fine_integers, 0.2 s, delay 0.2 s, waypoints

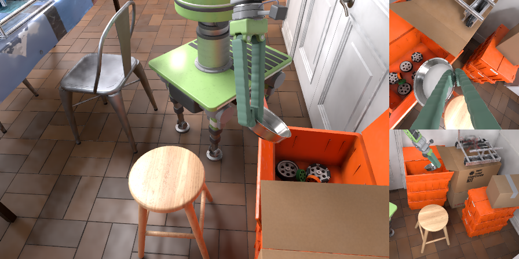R 488 619 857, 29 40 -87, 95 -6 29, 4. Camera 876 911 1318, -41 -55 -72, -77 64 -5
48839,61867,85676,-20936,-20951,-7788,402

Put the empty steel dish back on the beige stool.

54584,54187,82662,-22145,-18251,-6148,0
